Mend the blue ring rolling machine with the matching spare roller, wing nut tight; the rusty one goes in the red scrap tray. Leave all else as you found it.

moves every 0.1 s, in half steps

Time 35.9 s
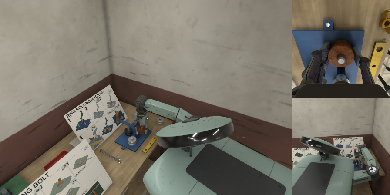C534 R496739497501600500585499448055e574688454

R500500500500500500490
R500486500
R500462500
R500438500
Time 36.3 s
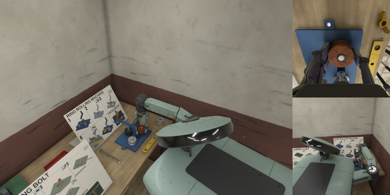C534 R496734497501600500585499448055e574687454

R500422500
R495420496
R490418494
R478414485
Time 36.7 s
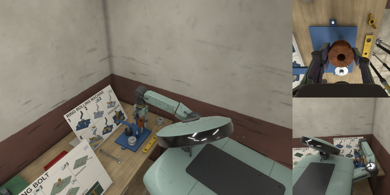C534 R495718497501600500585499448054e571680453

R463410475
R446416462
R428422452e444468510
R419444444e439484519
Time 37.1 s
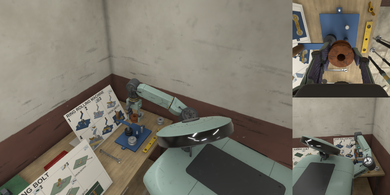C534 R483702489501600500585500448054e562672453

R411466441
R405482437
R401492435
R403496434
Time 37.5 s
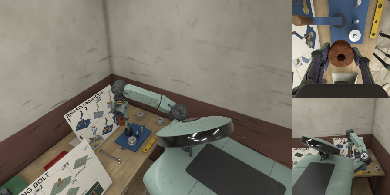C534 R463699476501600500585499448054e548668457

R404498434
R405496437
R401496435e413506509
R405496437e411514508
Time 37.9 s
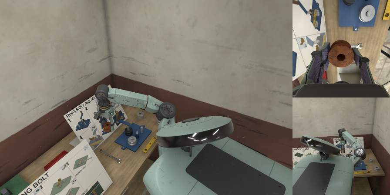C534 R443699463501600500585499448054e530666458

R405498437e411504497
R405496437e412492484
R403496434501498503500e410490477
R405496437
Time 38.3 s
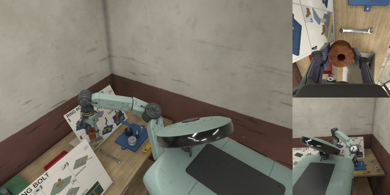C534 R423700450501600500586499449054e511666456

R405496437
R405496437
R405498437
R404506443
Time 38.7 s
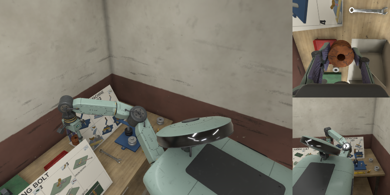C534 R403700437501600500586499449054e490666448

R404520454
R408544472
R418568496
R437584514
